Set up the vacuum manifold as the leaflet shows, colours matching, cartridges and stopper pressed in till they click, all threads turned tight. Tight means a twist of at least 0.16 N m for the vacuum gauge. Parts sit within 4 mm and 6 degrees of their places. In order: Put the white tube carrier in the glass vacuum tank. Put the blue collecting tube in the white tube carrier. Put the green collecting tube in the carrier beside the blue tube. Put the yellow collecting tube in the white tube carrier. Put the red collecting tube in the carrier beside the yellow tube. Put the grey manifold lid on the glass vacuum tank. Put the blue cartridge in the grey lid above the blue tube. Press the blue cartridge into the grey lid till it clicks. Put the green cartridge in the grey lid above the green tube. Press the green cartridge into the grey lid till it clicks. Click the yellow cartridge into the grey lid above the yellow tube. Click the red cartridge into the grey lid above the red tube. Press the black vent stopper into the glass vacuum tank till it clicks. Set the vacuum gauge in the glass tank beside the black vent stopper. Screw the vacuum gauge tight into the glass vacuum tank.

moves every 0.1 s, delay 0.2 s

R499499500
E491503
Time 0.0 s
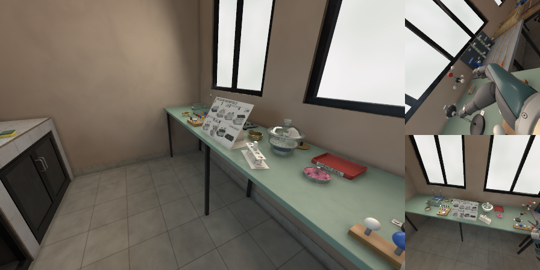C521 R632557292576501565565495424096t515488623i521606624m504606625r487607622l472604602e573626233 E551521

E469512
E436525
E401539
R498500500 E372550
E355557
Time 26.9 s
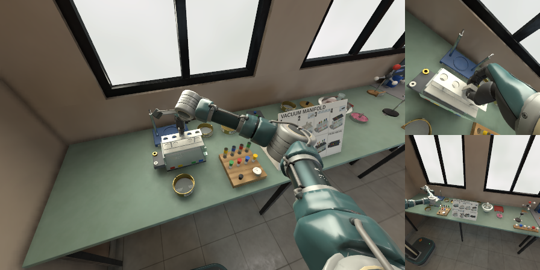C546 R475618379499600498467502594009t516534624i524559625m506558625r489543556l478542551e560580324 E488546

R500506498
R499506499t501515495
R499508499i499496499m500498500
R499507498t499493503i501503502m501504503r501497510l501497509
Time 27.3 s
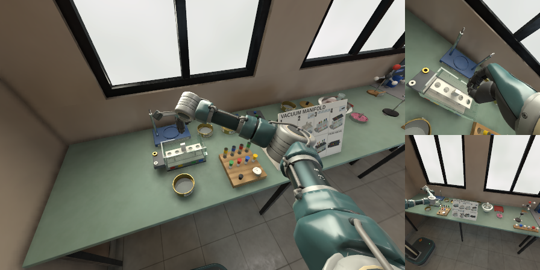C546 R475621379500600497467502594000t516544621i523553624m506552622r489543556l478542551e560581324 E488546

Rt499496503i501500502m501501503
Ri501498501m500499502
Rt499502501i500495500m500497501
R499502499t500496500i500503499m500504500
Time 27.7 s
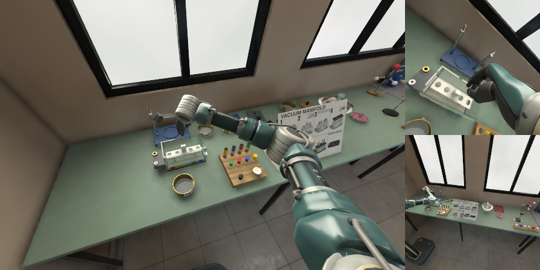C546 R475622379500600497467502594000t515540624i524554626m507554625r490540565l479539559e560582324 E488546

R499508499t500496500i500504500m500505500
R499514498501501500500t500497500i500504500m500503500
R499517498t500495500i500505500m500504500
R499517498501501500500m500504500
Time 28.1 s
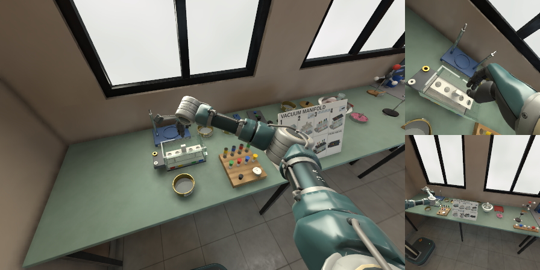C546 R475625379500600498467502594004t515537624i524556625m506557625r490540566l479539560e560583323 E488546

R499517499t500494500i500506500m500506500
R499517499501501499500t500497500i500503500m500503500
R500518498501502499500t500495500i500505500m500505500
R499517498t500497500m500503500
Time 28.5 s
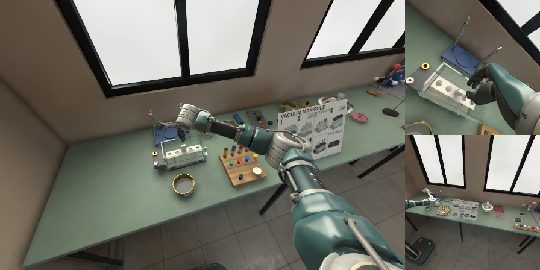C546 R475633379500600499468501595014t515532624i524561625m506562625r490540566l479539560e560587322 E488546

R499517499t500494500i500506500m500506500
R499518499501501500500t500498500i500502500m500502500
R500519499
R500520498t500503500i500497500m500496500e498507497
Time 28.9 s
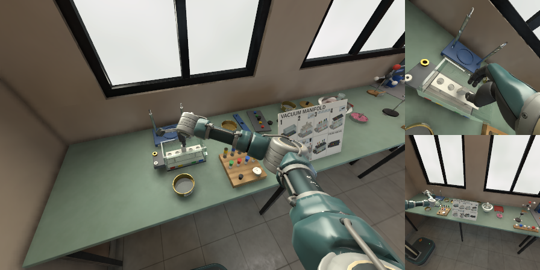C546 R475640379500600500470500595024t515527624i524567625m506567625r490540566l479539560e559590321 E488546

R500520498t500505499i499500500m500499500e498505498
R499517499t500501500i500501500
R499510499t500504500i500496500m500496500
R499506500i500496500m500497501
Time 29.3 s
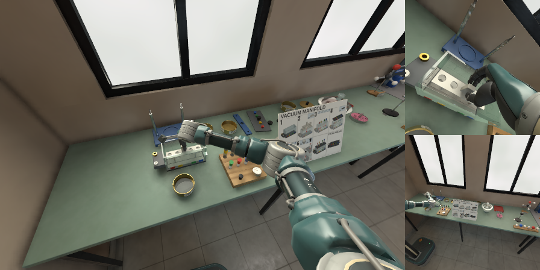C546 R474648379500600500470500596018t515531624i523566625m506562624r490540566l479539560e558593320 E488546

Rt500504500m500502501
Rt500504500i500496500
R500502499t500499500i500496500
Rt500499500
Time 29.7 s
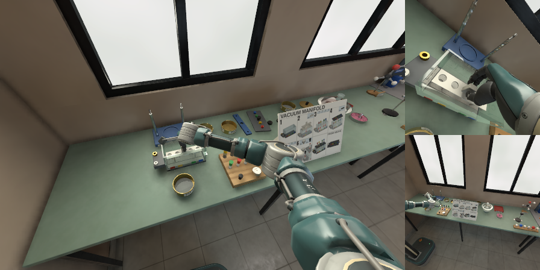C546 R474649379500600501470499595012t515533624i523561625m506560625r490540566l479539560e558593320 E488546

Rt500503499i500500499m500499500
Rt501511497i499497499m500497499r500501498l500500498
Rt502517495i499494498m500494498r500500497
Rt502518494i499493498m500494497l501500497
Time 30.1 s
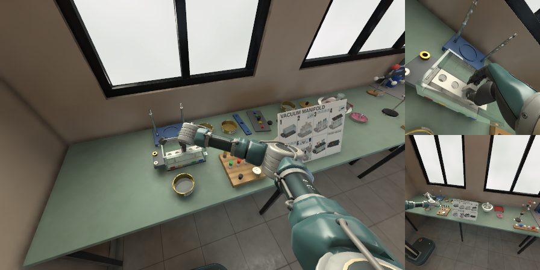C546 R474649379500600501470499596011t515533624i524559625m506559625r490540566l479539559e558594320 E488546

Rr500500497l501501497
Ri499493497r500500497
Rl500500498
Rr500500497l500500498
hold
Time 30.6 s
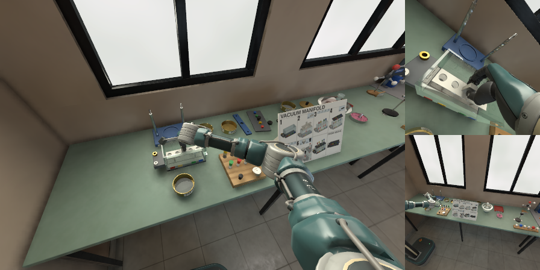C546 R474649379500600501470499596009t515535624i524559625m506559624r491540560l479539555e558594320 E488546

Rr499500497l500501498
hold
R499499499
R499493499r500501499l500501498
R499489500
R499493499
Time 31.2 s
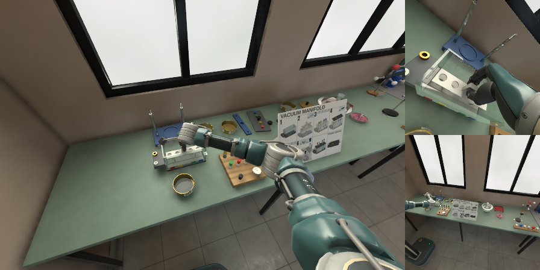C546 R474648379500600501470499596009t515535624i524559625m507559624r490540558l478541552e558593319 E488546

R500500498t501516495m499492497r500501499l500501499
R500506498
R500507499
R499505498r500502499
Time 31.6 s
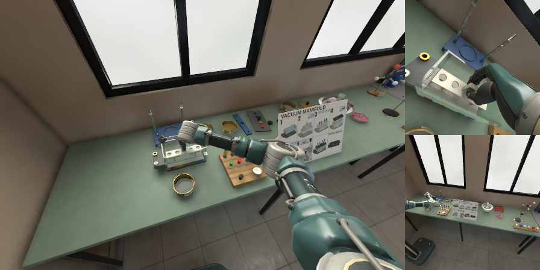C546 R475648379500600500470500596009t515535624i524559625m506559625r490542556l478542551e558593319 E488546

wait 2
Rt501511497i499495499m500495498
Rt500503500i500499500m500499500r500499500
R499501500t500499500i500501500m500501500
Rt500499500i500502500m500502500
R500501499t500498500i500502500m500503500
Rt500498499i500503500m500504500
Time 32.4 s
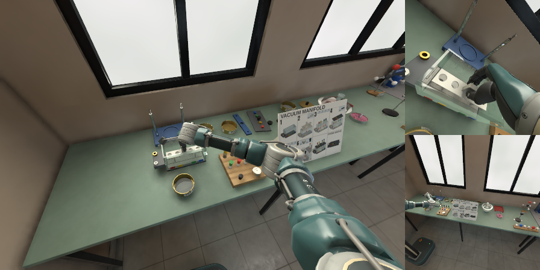C546 R474649379500600501470499595011t515533625i524560625m506559625r490542556l478542550e558594320 E488546

Rt500497499m500505500
Rm500506500
Rm500507500
R499491501m500507501
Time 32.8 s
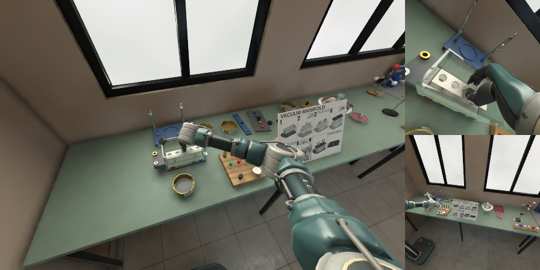C546 R474649379500600501470499595016t515530624i524563625m506560624r490542556l478542550e558594320 E488546

R499478501i500499500m500507501
R502463501501500500500m500506502
R508455499503500501500t500498501i500501500m500502501r500499502l500499501e517481504
R522457498508499503500i500502500m500499500r500498506l500499503
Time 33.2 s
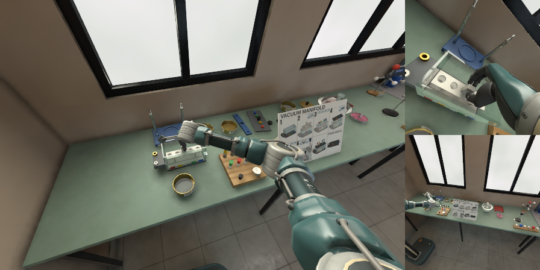C546 R474644379500600500470499596020t515529624i524563625m506567625r490542556l478542550e559591320 E488546

R536468498512498505500i500504500r500499505l501498506
R548481498514498505500m500499500r500499503l501499504
R553488499514498503500r500500502
R554494499510498500500t501499499i500502500m500501500r500500502l500500502e550490472
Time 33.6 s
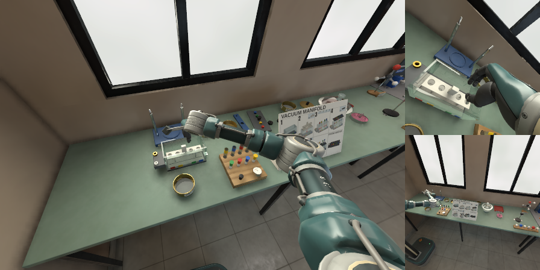C546 R485628379495599513469486594023t514527625i524565625m506567625r490541561l478540555e576586316 E488546

R553497500506498498500i500501501r500500502e544484474
R553499501501499497500t500499500r500500502
R554501501498499496500r500500502l500500502
R554504502494498496500r500500502
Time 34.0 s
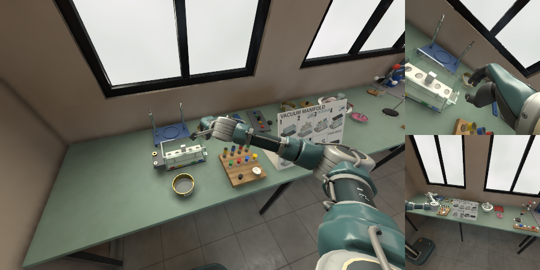C546 R507626380494596526467474591025t515527624i524567625m506567625r490540563l478540557e594581305 E488546

R552508502489498496500r500500502
R547514503485499497500l500499501
R541521503484499498500l501499501
R528525502488499499500
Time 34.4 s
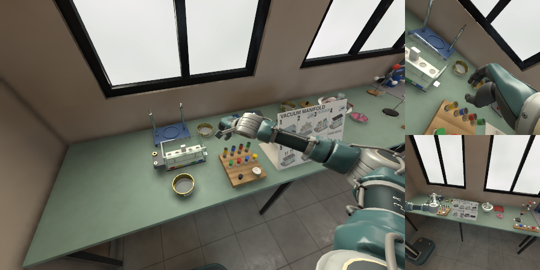C546 R529629381499599515463486592026t515526625i524567626m506567625r490540565l478540559e603574298 E488546

R515523500493499500500
R504516498
R500507498
hold
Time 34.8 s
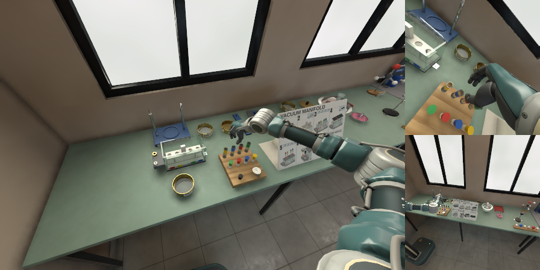C546 R539639382500600499462501593026t515526625i524567626m506567625r490540566l479539560e603575298 E488546

hold
hold
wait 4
R498506497e499498502
R497513496t500501500i500499500m500499500e498502502
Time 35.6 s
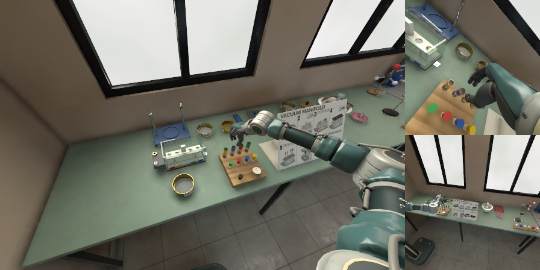C546 R539640382500600499462501593026t515526625i524567626m506567625r490540566l479539560e603575298 E488546

R497518495
R497518496t500502500i500498500m500498500
R498516497t500505499i500497499
R499512498t500503500i500497500
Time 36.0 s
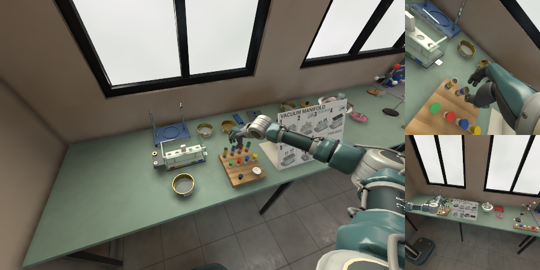C546 R539646380500600499462501593024t515527625i524566626m506566625r490540566l479539560e602576298 E488546

R500508498t500505500i500494500m500495500
R499503499
R499501499t500505500i500494500m500495500
R499500499t500500499i500499500m500495500
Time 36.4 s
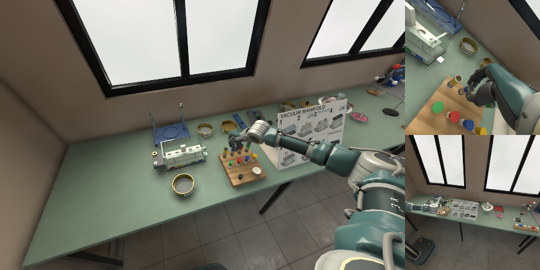C546 R539650380500600499462501592015t515531625i524561626m506562625r490540566l479539560e601578298 E488546

Rt501505498i499496498m500499499
Rt501511496i499494497m500497498r500500497l500500498
Rt502514496i499493498
Rl501500497
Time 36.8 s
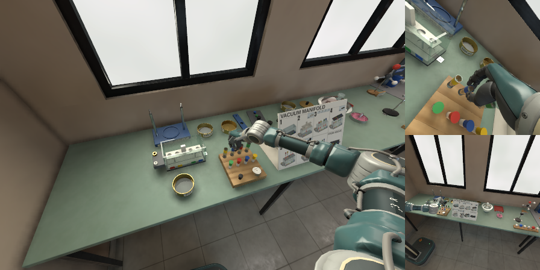C546 R539650380500600499462501593012t515532624i524560625m506560625r490540565l479539559e601578298 E488546

Rt502511497m500496498r500500497l501500497
hold
R499497499i498493497r499500497l500500498
R499486499r499500497l500500498
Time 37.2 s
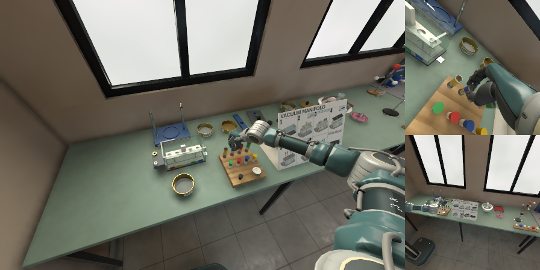C546 R539650380500600499462501592011t515534624i525560626m506560624r491540561l480539556e601578298 E488546

R499471499501500500500
R498456499r500501497l500501498
R494448498502500500500
R487445499505501500500
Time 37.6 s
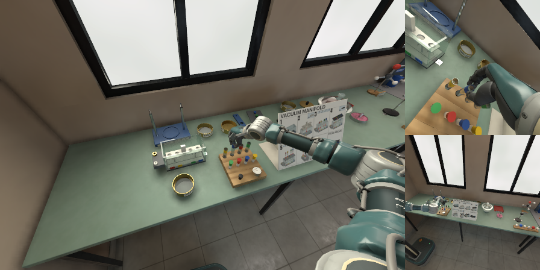C546 R538640380500600500462500593011t515533624i524560625m506560624r490540558l479539553e603575297 E488546

R480448499507501500500r500501499l500501498e501487503
R470453500510501501500e496490508
R461460501511502502500e490497513
R452471501509502502500t502512497r500501499l500501499
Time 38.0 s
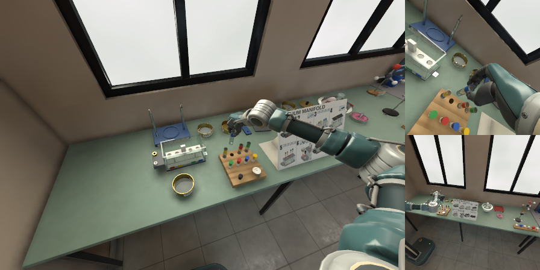C546 R531619381499599510463490593011t515533624i524560625m506560624r490541557l478541551e604569299 E488546

R448479503505502502500t502511497
R445486505499502502500r499501499
R444491505494503502500
R447502505489502499500
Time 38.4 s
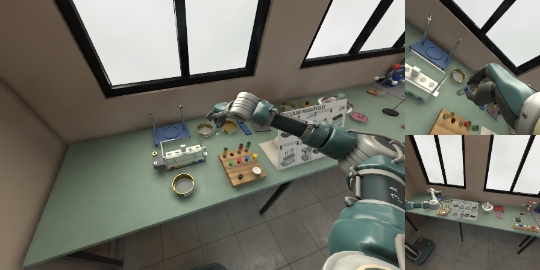C546 R511609383496598517467482593011t515533624i524560625m506560624r490542556l478542550e593572309 E488546

R454514504487502497500
R469531502489501497500e464507518
R485541500494501499500e482511506
R497539499t502512497i498492498r500501500e493515499
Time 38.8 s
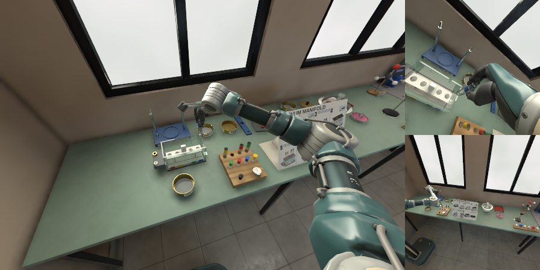C546 R493615384499600502469498595011t515533624i524560625m506560624r489543556l478542550e575574320 E488546

R500529498500500500500t503513496e497514497
R499515499t502511497i499493498m500497499
Ri499492497
hold
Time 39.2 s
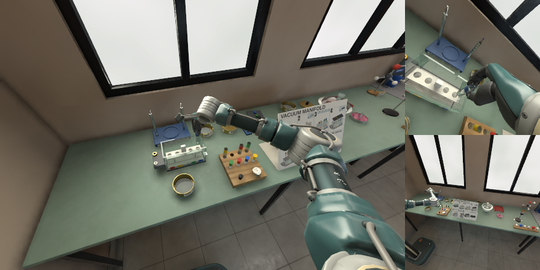C546 R492627384500600499470501595011t515534624i524560626m506560624r490543556l478542550e573579320 E488546

hold
R500499498
hold
hold
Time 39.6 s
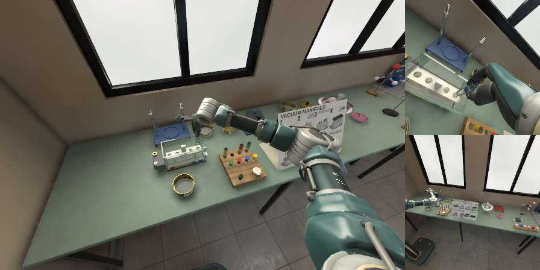C546 R492627384500600500470500595011t515534624i524560625m506560625r490543556l478542550e573579320 E488546

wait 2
R500509499500500501500
R501518498499500501500
R502521498499500501500
R500518498
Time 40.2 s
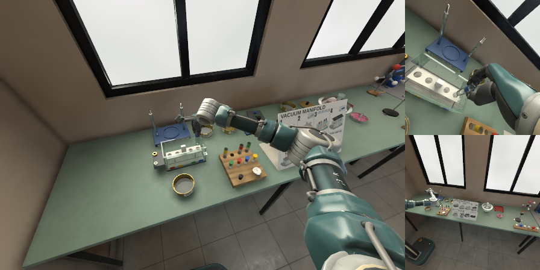C546 R492630384499600499470500595011t515534624i524560625m506560625r490543556l478542550e574581319 E488546

R500519499
R499522498
R499523499
R499522498
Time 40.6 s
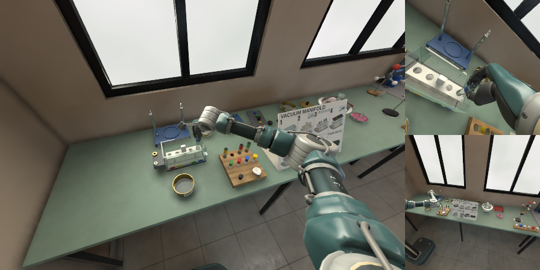C546 R493638384498600499469501595011t515534624i524560625m506560625r490543556l478542550e573585318 E488546

R500517499
R500512499
hold
R499501498
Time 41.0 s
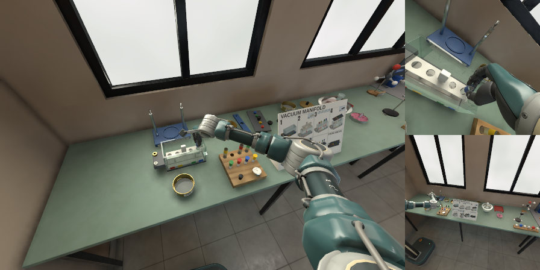C546 R493646384498600498469501595011t515534624i524560625m506560625r490543556l478542550e572588317 E488546

Rt503512496m500496498
Rt503511497m500496499
Rt502508498i499494498m500497499
Rt500503500i499498500m500499500
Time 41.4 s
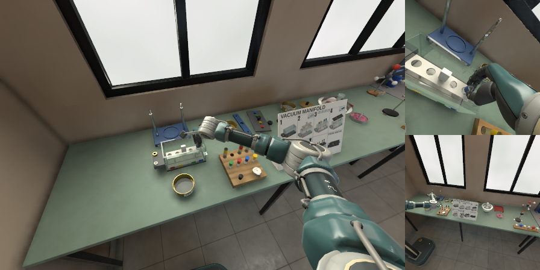C546 R493647384498600499469501595011t515534624i524560625m506560624r490543556l478542550e572589317 E488546

R500499499t499500500i500501500m500501500
Rt500499500m500502500e500496502
Rt500498500i500502500m500503500
Rt500498500i500502500m500503500
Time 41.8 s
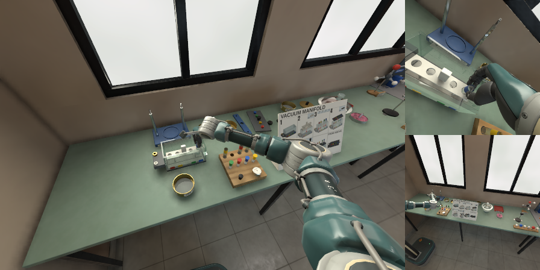C546 R493647384498600499469501595013t515532625i524561626m506561625r490543556l478542550e572588317 E488546

Rt500495500i500506500m500505500r500499501l500499501
Rr500500503l501497503
R499499499i499504500r500499505l500499504
Rm500502501r501497505l501498504
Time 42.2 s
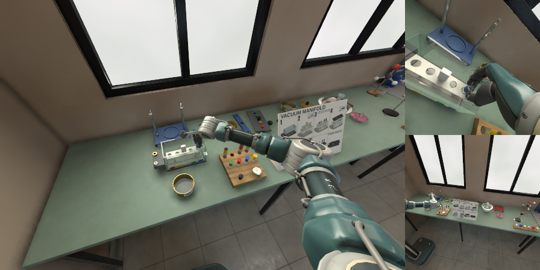C546 R493647384498600499469501595021t515529625i524565626m506565625r490543556l478541551e572587317 E488546

Rm500502501r500498506l501499505
Rm500503501r500500503l501499504
Rr500501503l500500503
Rm500503501r500500502l500500502
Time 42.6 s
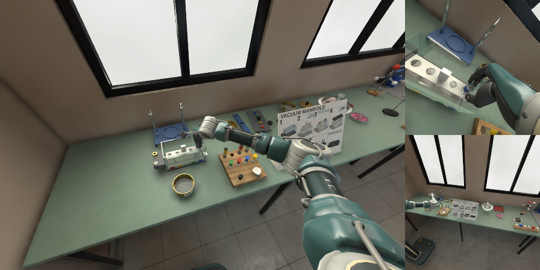C546 R493647384498600499469501595025t515527625i524567626m506566625r490540563l479539557e572587317 E488546

R499497499
R499486499m500504501
R500473499
R507462498503501501500m500500499
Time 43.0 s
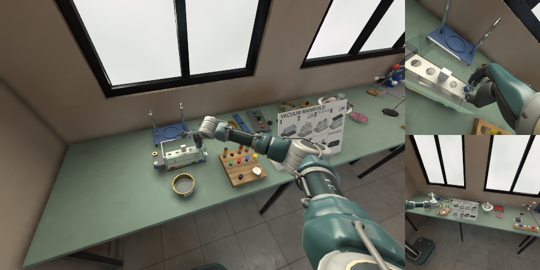C546 R493646384498600499470501595026t515527625i523567626m506568626r490541565l478539559e572587317 E488546

R516459498507501502500m500498499
R530467497512502502500
R540478498516503503500
R548489497516503502500e543494471
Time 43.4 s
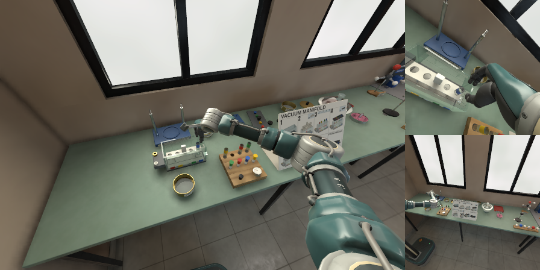C546 R497632384496600505471494595026t515526625i523567626m506568625r490541565l478539559e581582314 E488546

R552494498513503501500e541491469
R554498499508503499500e535489471
R554500501504504498500e530487474
R554502501500504497500
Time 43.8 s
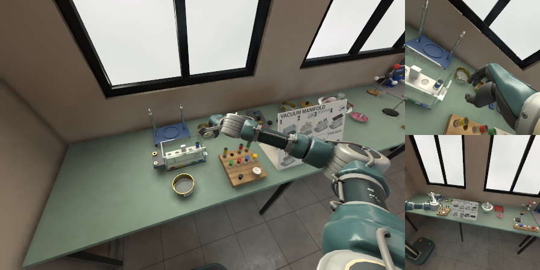C546 R517627385494596526475474593026t515526625i523567626m506568625r490541565l478539559e598579302 E488546

R554504501496504497500
R554507502491504497500
R552511503487503498500
R546518503484503500500
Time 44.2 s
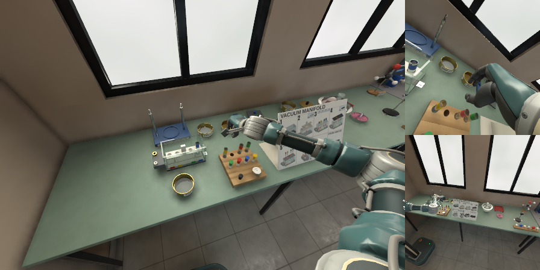C546 R540628386499597524479476595026t515526625i523567626m506568625r490541565l478539559e606573294 E488546

R539524503484503501500
R524526501489502501500
R511522500
R502513498499500500500
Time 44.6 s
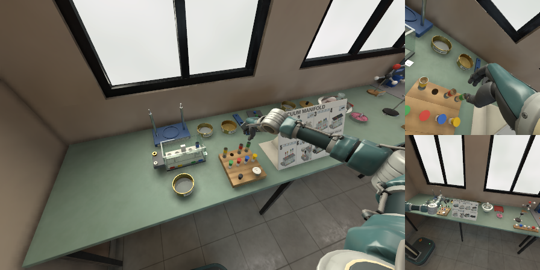C546 R558637387500600502483498599026t515526625i523567626m506568625r490541565l478539559e607571293 E488546

hold
hold
R499500499
R499500499
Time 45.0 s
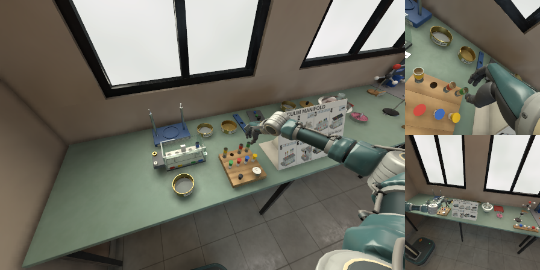C546 R559642387500600500483500599026t515526625i523567626m506568625r490541565l478539559e607572294 E488546

hold
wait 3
R499507499i500499500m500499500
R498515498499499500500t500502500i500497500m500498500
R498518498t501504499i500498499m500499500
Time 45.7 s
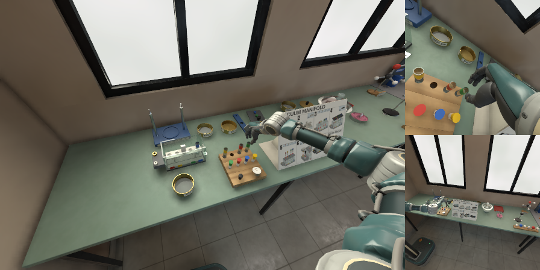C546 R559642387500600500483500599026t515526625i523567626m506568625r490541565l478539559e606573294 E488546

R499515499t501509498i500496499m500497499r500500498l501501498
R499510499t500504500i500495500m500496500r500500501l500501500
R499504498i500497501l500500501
Rt500501501i500496501m500497501
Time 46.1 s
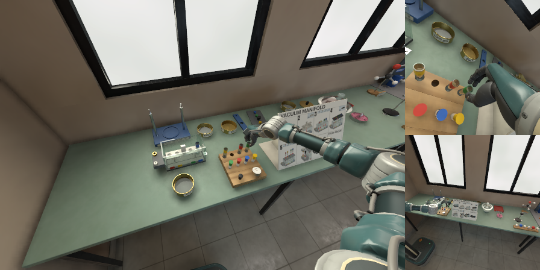C546 R559649387500600499483501598017t515532623i523564625m506565625r490541565l479539558e605575295 E488546

Rt500503500i500495500m500496500
Rt500499500m500495500
Rt500504499i500497499m500498499r500500499
Rt501512496i499495498m500497498r500500497l501501498
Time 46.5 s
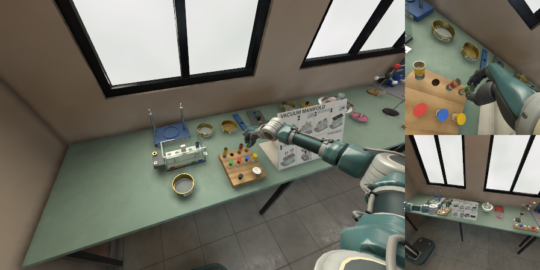C546 R559649387500600499483501598013t515532625i524560626m506561626r490541566l478539560e605575295 E488546

Rt502520494i499494497m500495497
Ri498492497r500500497l501501497
Ri498491497m500493497r500500497l501500497
R499497499m499492497r500500497
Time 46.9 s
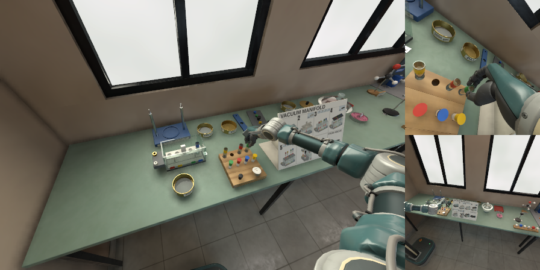C546 R559650387500600499483501598011t515534624i524559626m506561625r490541564l479540558e605575295 E488546

R499485499r500500497l500500498e502492500
R499470499r500500497l500500498e505486498
R496454498502500499500
R490447497504500499500r500501497l500501498
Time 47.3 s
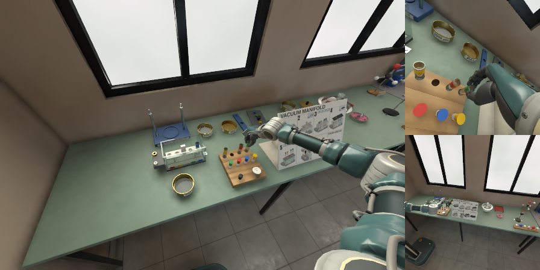C546 R559646387500600499483501598011t515534624i524559626m505561625r490541560l479540555e606573294 E488546

R480445497508499499500
R470451495511498499500
R460459494514498500500r500501498l500501498
R452467493516498500500
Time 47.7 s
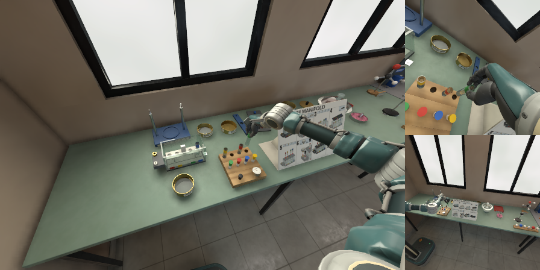C546 R554626386501600508482493598010t515534624i524559626m505561625r490541558l479541553e608568292 E488546

R446476493514497501500
R444481494511496502500e486508517
R443487495506496503500e480508523
R442489495502497503500e475509527
